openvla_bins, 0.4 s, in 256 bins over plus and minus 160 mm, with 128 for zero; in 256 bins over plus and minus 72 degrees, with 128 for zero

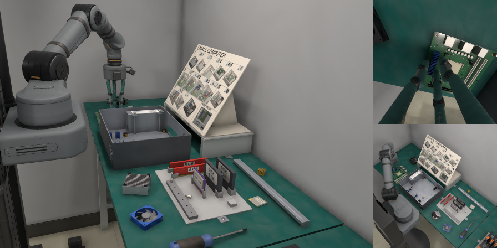R -331 -80 1449, -5 93 35, 99 11 -13, 30. Base. Camera 491, 5 -93 -35

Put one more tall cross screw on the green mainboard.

128 134 130 128 128 128 59 128 128 128
